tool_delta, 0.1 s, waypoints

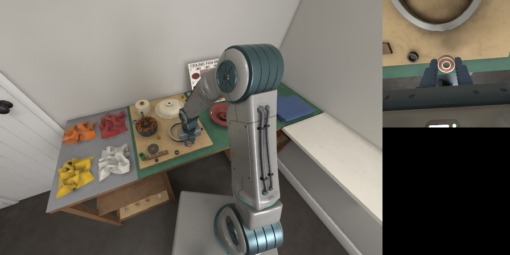R -11 647 429, 0 100 0, 93 0 37, 31. Base. Camera 717, 0 77 64, 100 0 0

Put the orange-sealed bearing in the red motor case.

R511526470500500500495
